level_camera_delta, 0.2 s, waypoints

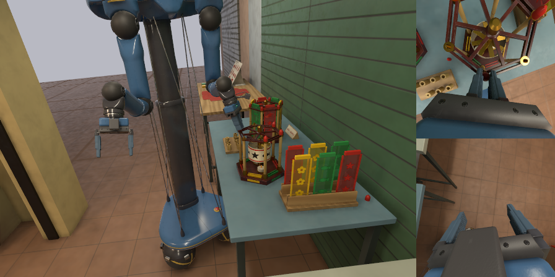R -360 360 712, -1 85 -52, -92 -21 -34, 94. L 116 446 1063, 29 95 -15, -44 -1 -90, 17. Base. Camera 1447, -4 42 91, 100 9 0

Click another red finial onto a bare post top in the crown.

R502501499500500500500 L501500501501499501483 B500500500
